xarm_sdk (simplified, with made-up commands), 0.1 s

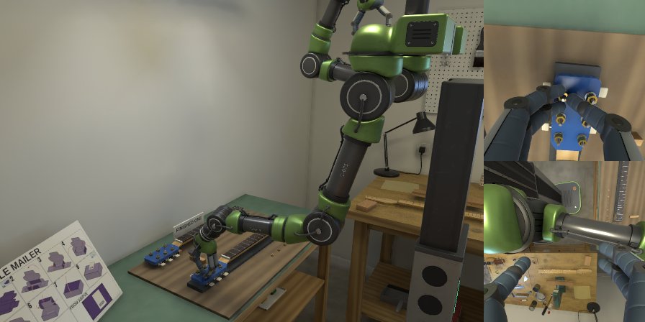R 222 -274 1747, -17 4 -98, 99 0 -17, 90, tips 0 -54 146, 12 53 147, -12 53 147. L 579 264 929, 1 0 -100, 100 -4 1, 0, tips 0 11 145, 12 -8 146, -12 -5 145. Base. Camera -177 1191 1672, 53 -81 -27, -84 -55 1
right.set_servo_cartesian([222.4, -273.8, 1747.2, -170.1, -2.5, 89.7])
right.set_gripper_position(606)
right.move_thumb(0.0, -54.0, 145.8)
right.move_index(11.5, 53.0, 146.8)
right.move_middle(-11.5, 53.0, 146.8)
left.set_servo_cartesian([578.8, 264.3, 928.8, 179.6, 0.2, 87.6])
left.set_gripper_position(1)
left.move_thumb(0.0, 11.1, 144.7)
left.move_index(11.5, -7.5, 146.4)
left.move_middle(-11.5, -4.7, 145.4)
base.move(0.0, 0.0, 0.0)

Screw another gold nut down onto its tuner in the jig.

right.set_servo_cartesian([222.3, -274.0, 1747.1, -170.1, -2.4, 89.7])
right.set_gripper_position(608)
right.move_thumb(0.0, -54.3, 145.8)
right.move_index(11.5, 52.6, 146.8)
right.move_middle(-11.5, 52.6, 146.8)
left.set_servo_cartesian([578.0, 264.6, 927.1, 179.7, 0.1, 83.6])
left.set_gripper_position(0)
left.move_thumb(0.0, 7.6, 142.8)
left.move_index(11.5, -4.4, 145.1)
left.move_middle(-11.5, -2.9, 144.6)
base.move(-0.1, -0.1, 0.0)
